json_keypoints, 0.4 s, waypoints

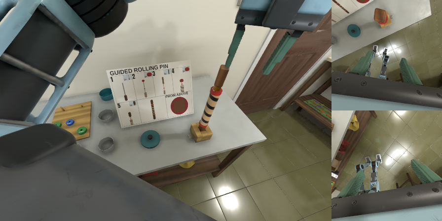R 355 -355 405, 0 0 -100, 0 -100 0, 110. L 483 -20 438, 0 1 -100, 3 -100 -1, 65. Base. Head 25 48. Camera 176 33 571, 61 28 -74, 42 -91 0
{"right": {"points": [354.5, -355.2, 525.2, 354.8, -290.1, 405.3, 354.8, -420.1, 405.2]}, "left": {"points": [482.3, -20.9, 558.1, 484.2, -62.9, 437.9, 481.5, 22.4, 438.3]}, "base": [0.0, 0.0, 0.000], "head": [0.435, 0.837]}

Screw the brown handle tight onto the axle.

{"done": true}
